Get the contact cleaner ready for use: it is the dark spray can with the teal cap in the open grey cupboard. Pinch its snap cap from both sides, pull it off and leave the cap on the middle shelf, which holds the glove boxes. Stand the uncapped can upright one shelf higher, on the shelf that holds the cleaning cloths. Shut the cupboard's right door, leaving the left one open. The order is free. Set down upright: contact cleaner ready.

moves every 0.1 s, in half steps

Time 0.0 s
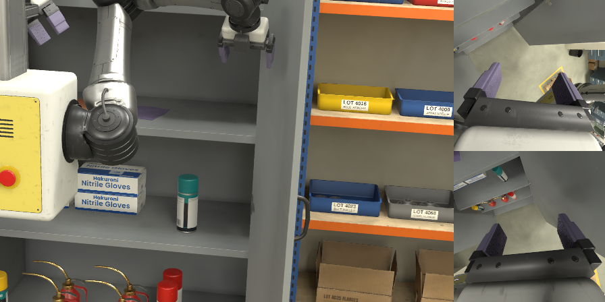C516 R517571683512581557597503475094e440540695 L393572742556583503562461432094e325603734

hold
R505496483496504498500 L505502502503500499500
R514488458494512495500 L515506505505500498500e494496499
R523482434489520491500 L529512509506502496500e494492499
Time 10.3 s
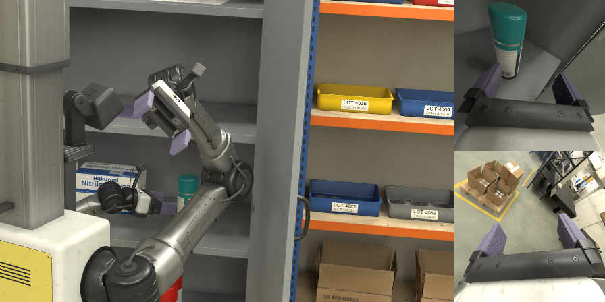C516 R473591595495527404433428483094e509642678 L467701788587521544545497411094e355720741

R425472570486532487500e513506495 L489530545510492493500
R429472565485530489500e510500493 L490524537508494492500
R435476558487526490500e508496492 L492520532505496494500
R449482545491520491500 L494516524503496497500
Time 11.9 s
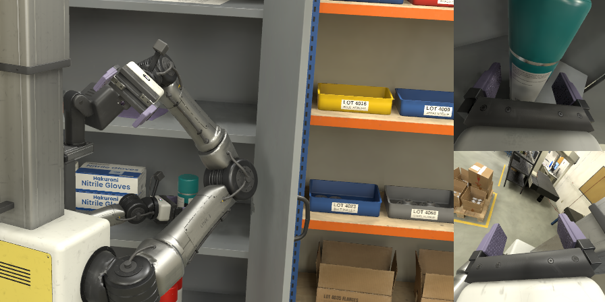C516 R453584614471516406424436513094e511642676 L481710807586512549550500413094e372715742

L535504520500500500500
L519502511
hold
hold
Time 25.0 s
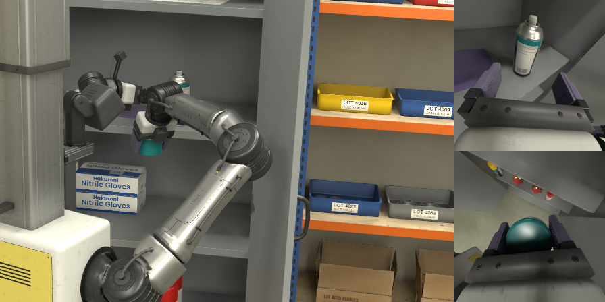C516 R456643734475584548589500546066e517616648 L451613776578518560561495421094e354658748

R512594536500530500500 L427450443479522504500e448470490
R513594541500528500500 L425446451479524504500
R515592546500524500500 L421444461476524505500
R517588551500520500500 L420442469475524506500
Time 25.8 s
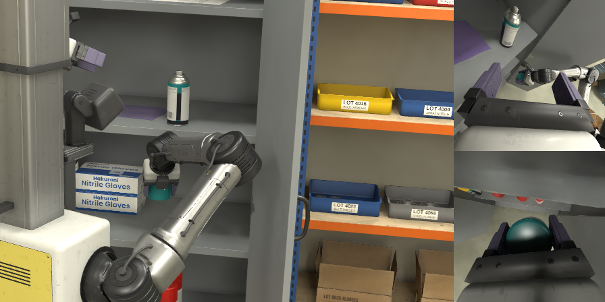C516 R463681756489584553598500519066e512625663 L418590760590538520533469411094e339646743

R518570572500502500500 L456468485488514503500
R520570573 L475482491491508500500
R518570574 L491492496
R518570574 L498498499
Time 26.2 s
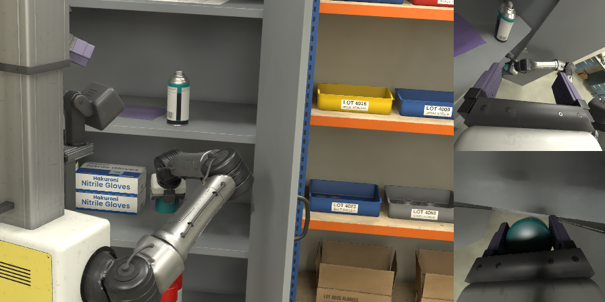C516 R466695770489584553598501519066e509638676 L413587759591539513528464411094e338643742

R518568574
R518568572
R518568572
R516564562
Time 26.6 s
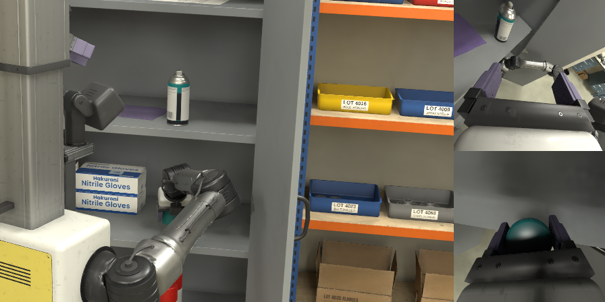C516 R471712788489584553598501519066e503655686 L413586759591539514528464411094e338643742

R509558543
R506548525
R504540511
R501534503
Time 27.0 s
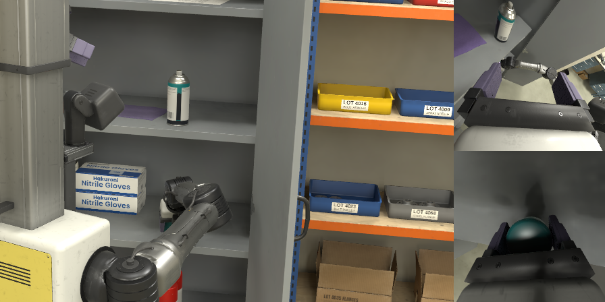C516 R472722793490584553598500519066e498666691 L413587759591539514528464411094e338643742

R502530501
R500522500
R500510500
hold
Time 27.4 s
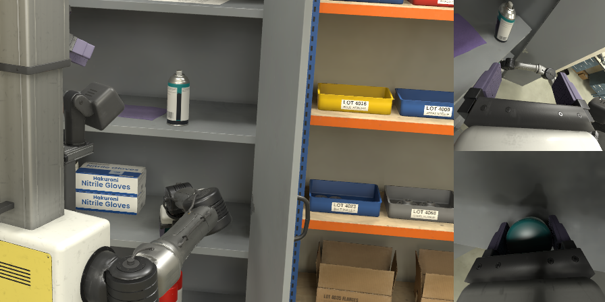C516 R472726793489584553598500519066e498669691 L413587759591539514528464411094e338643742

hold
R500500500500500500529
hold
hold
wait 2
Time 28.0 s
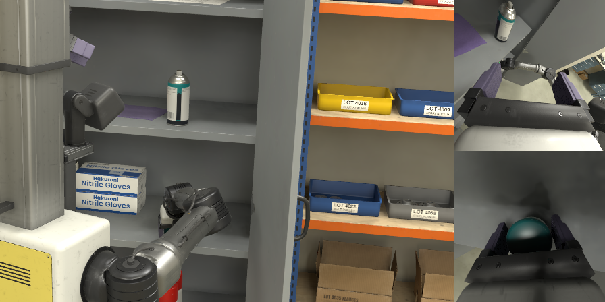C516 R472726793489584553598500519078e498669691 L413587759591539514528464411094e338643742

hold
hold
hold
R502486496
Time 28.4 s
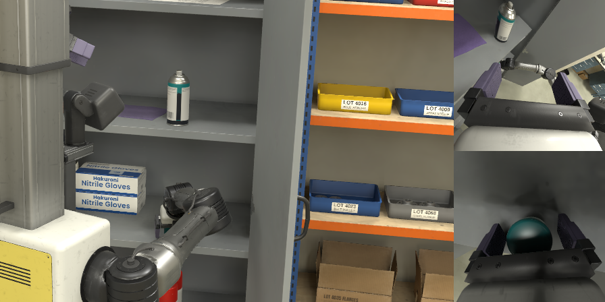C516 R472726793489584553598500519094e498669691 L413587759591539514528464411094e338643742

R502462490
R503442484
R501434478e514442482
R497430468e520434476
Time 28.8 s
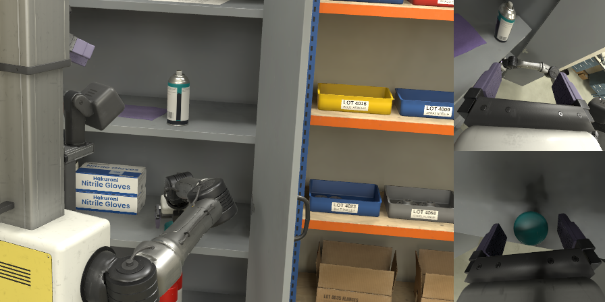C516 R472715789490584553598500519094e501660688 L413587759591539514528464411094e338643742

R490428454
R486428439500500500500
R480430427
R476430421
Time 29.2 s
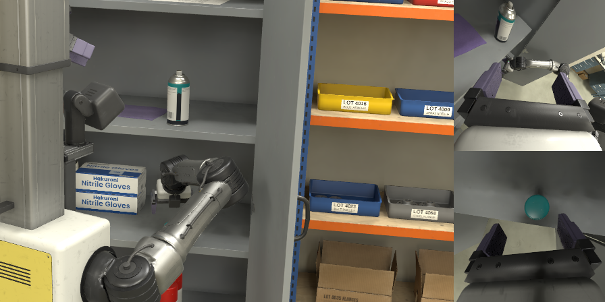C516 R469699777490584554598500519094e507643679 L413587759591539514528464411094e338643742

R476432421
R476432421
R476432421
R477432420
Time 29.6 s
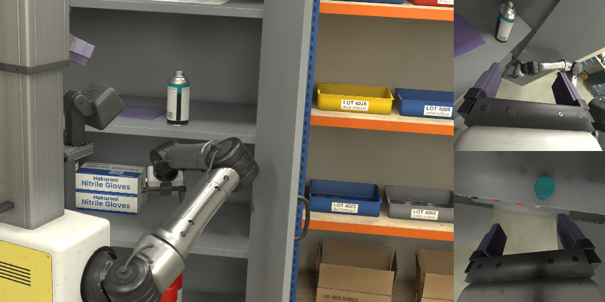C516 R464684760490584554598500519094e512629667 L413587759591539514528464411094e338643742

R477432420e507442440
R479432420
R481432419501498498500
R491434417502496496500
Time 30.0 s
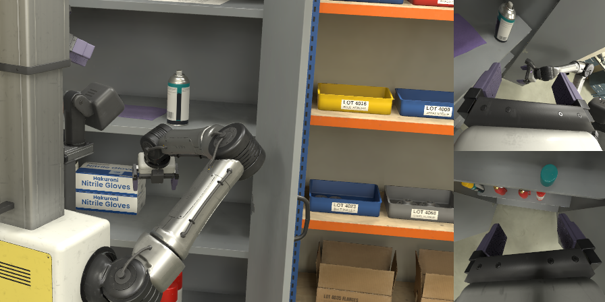C516 R459669742490583554598499519094e514617653 L413587759591539514528464411094e338643742

R505436415502494495500
R519440414506490492500
R531446415509488489500e536484409
R544452417511486485500e542494405
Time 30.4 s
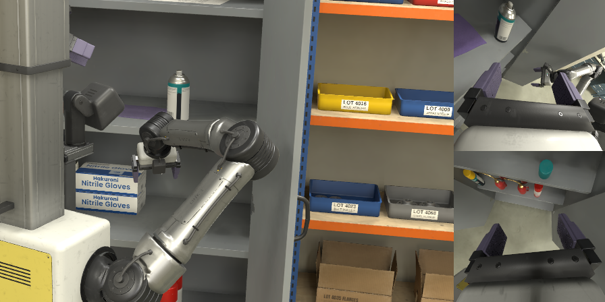C516 R463656723491581558596492525094e520612635 L413587759591539514528464411094e338643742

R555458420512484483500e551512405
R565462424513480482500e556526404
R570466426515480481500e556540404
R570466426515480481500e554550404
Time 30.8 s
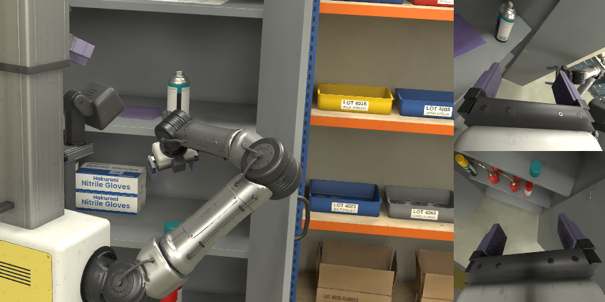C516 R474649708493576564591478535094e532617614 L413586759591539514528464411094e338643742

R570468426515480481500e556566413
R569466428515480481500e555578421
R571468429515482481500e547584424
R572468427513482480500e542590429
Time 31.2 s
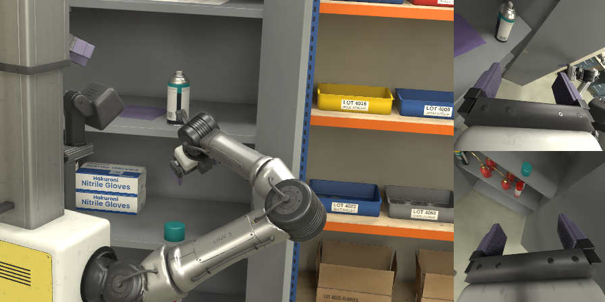C516 R491641690494568573579459545094e543633596 L413587759591539514528464411094e338643742

R572466427513480480500
R572468427515480481500
R570468426515480481500
R570466426514480482500
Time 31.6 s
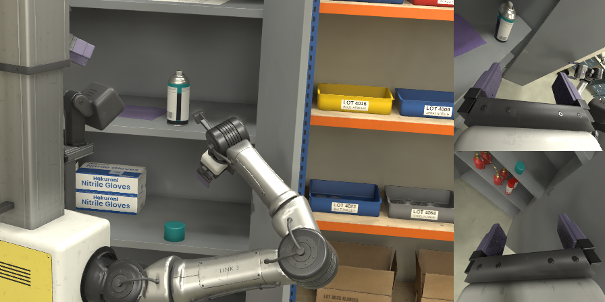C516 R506634674492560580565443550094e548651581 L413587759591539514528464411094e338643742

R572466427515482481500
R573466425515482481500
R571466424515480481500
R570466426515480481500
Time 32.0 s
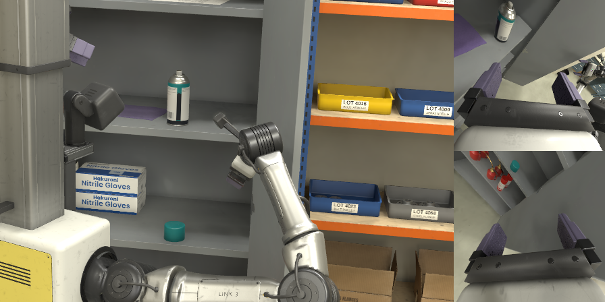C516 R519627660489553584551430550094e548665571 L413587759591539514528464411094e338643742

R570466426515480481500
R571466424515480481500
R571466424515482481500
R570468426515482481500
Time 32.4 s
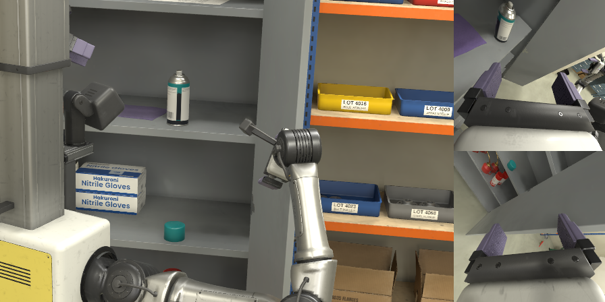C516 R535619641482544588530417547094e547673566 L413587759591539514528464411094e338643742

R570468426515480481500
R573466434515480485500
R580462448514478489500
R573466489507478499500
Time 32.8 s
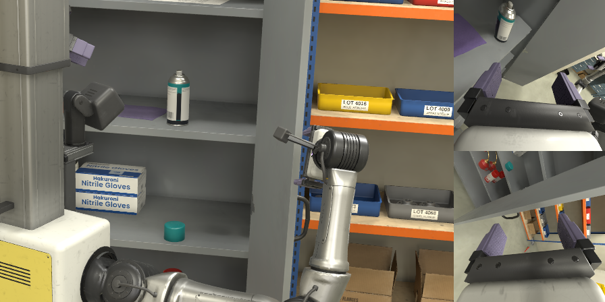C516 R551612627473536589513409541094e547672565 L413587759591539514528464411094e338643742

R556476547496482514500
R537486589489488524500
R521492606485494528500
R512496606484496530500
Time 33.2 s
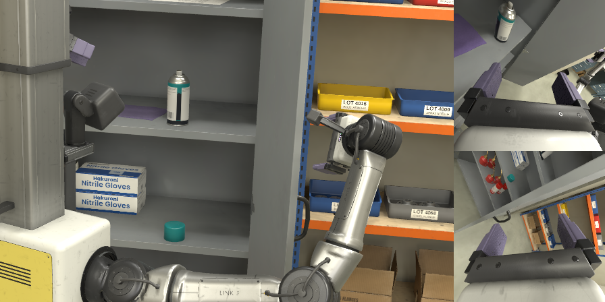C516 R560608642458536584522415548094e549662575 L413586759591539514528464411094e338643742

R509498607484496530500
R512500606485496528500
R511498608485498528500
R509496603485498528500
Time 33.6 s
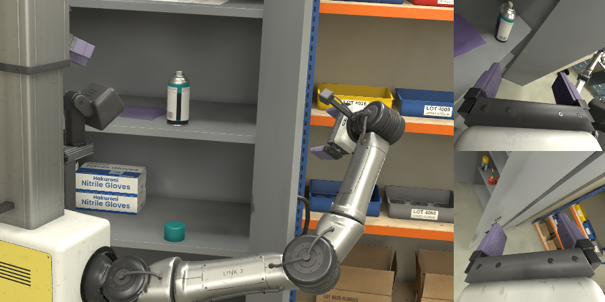C516 R562607665448535578538428558094e551653589 L413587759591539514528464411094e338643742

R506496595486496527500
R507498578488496521500
R505498557491498516500
R503498532496500509500
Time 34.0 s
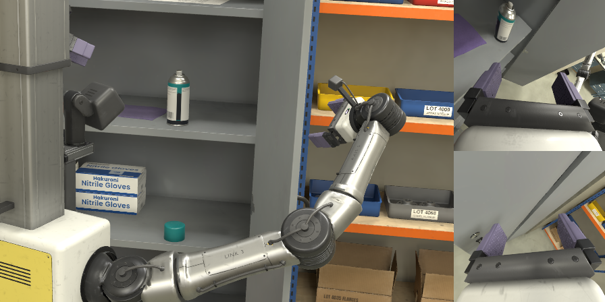C516 R563606682440533573547441565094e550646604 L413586759591539514528464411094e338643742

R501500513
hold
hold
hold
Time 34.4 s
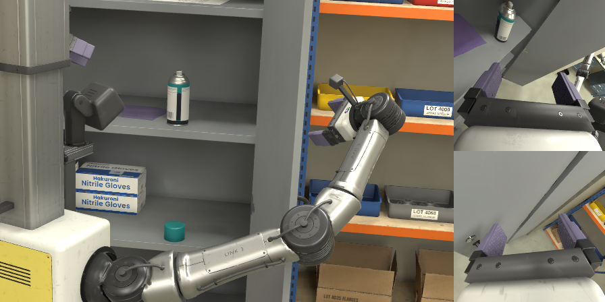C516 R563607684440532573548441565094e550646605 L413587759591539514528464411094e338643742

R474500495
R446500489498498499500
R420502482496490498500e503510464
R405502477495482498500e499506467
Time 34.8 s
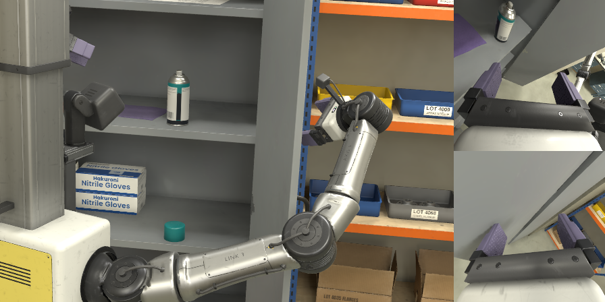C516 R554607682438533571546442567093e551648600 L413587759591539514528464411094e338643742

R391500480493480497500
R391502484493480497500
R392500491493480497500
R393500498493484497500
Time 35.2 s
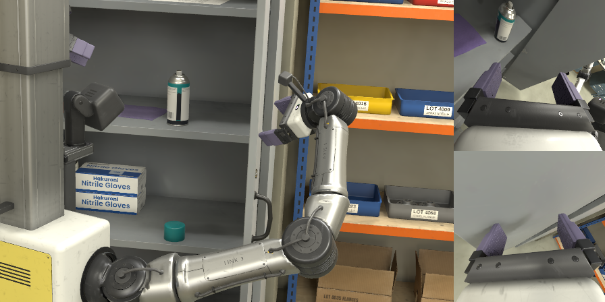C516 R530607679430539560534445576094e550649597 L413587759591539514528464411094e339643742

R394500507495486496500
R391500513495486496500e495478517
R395502519494486495500e491470525
R397502524492488494500e487466534
